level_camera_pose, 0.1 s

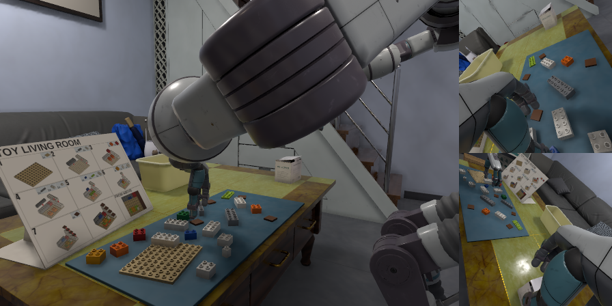R 378 93 1341, 0 100 0, -98 0 -20, 50, tips 22 23 153, 30 93 155, 6 93 154. L -87 279 796, 0 100 1, -11 1 -99, 70, tips 21 -13 154, 33 -103 155, 9 -103 154. Camera 369, 0 16 99, 100 -1 0
R594523585500600500402500480050t500500500i500500500m500500500 L478570449500600501489501401070t500500500i500500500m500500500

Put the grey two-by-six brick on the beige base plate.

L484570455500600502494502400090t500512500i500489500m500488500
